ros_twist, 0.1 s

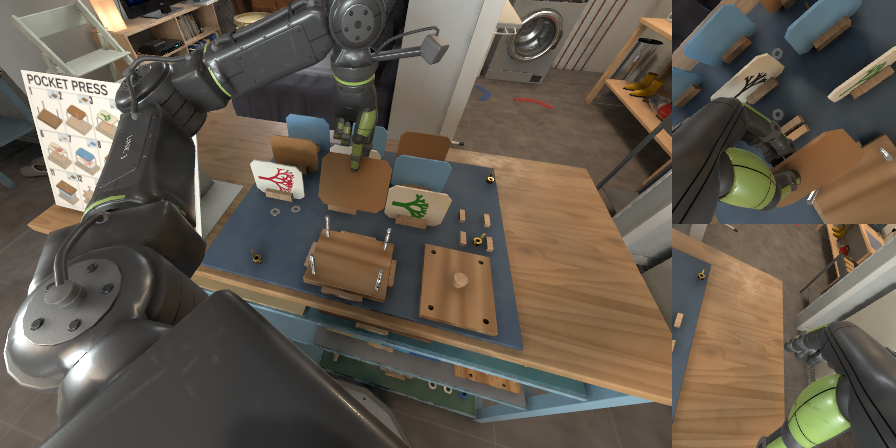R 457 -158 296, 0 0 -100, 100 0 0, 96, tips 15 -12 123, 21 106 124, 4 106 125, -13 107 122, -28 104 102. L 415 257 183, -44 -17 -88, -82 -32 47, 0, tips 15 -39 124, 24 -54 125, 6 -53 125, -10 -42 56, -22 -42 51. Base. Head 38 50. Camera 83 47 483, 50 39 -77, 61 -79 0

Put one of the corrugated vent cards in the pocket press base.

right_twist: {linear: {x: 0.000, y: 0.000, z: 0.000}, angular: {x: 0.00, y: 0.00, z: 0.00}}
right_gripper: {position: 0.096}
right_thumb: {thumb_x: 0.000, thumb_y: 0.000, thumb_z: 0.000}
right_index: {index_x: 0.000, index_y: 0.000, index_z: 0.000}
right_middle: {middle_x: 0.000, middle_y: 0.000, middle_z: 0.000}
right_ring: {ring_x: 0.000, ring_y: 0.000, ring_z: 0.000}
right_little: {little_x: 0.000, little_y: 0.000, little_z: 0.000}
left_twist: {linear: {x: -0.102, y: -0.090, z: -0.037}, angular: {x: -0.26, y: 0.66, z: 0.07}}
left_gripper: {position: 0.000}
left_thumb: {thumb_x: 0.000, thumb_y: 0.000, thumb_z: 0.000}
left_index: {index_x: 0.000, index_y: 0.000, index_z: 0.000}
left_middle: {middle_x: 0.000, middle_y: 0.000, middle_z: 0.000}
left_ring: {ring_x: 0.000, ring_y: 0.000, ring_z: 0.000}
left_little: {little_x: 0.000, little_y: 0.000, little_z: 0.000}
cmd_vel: {linear: {x: 0.000, y: 0.000}, angular: {z: 0.00}}
head: {pan: 0.00, tilt: 0.00}
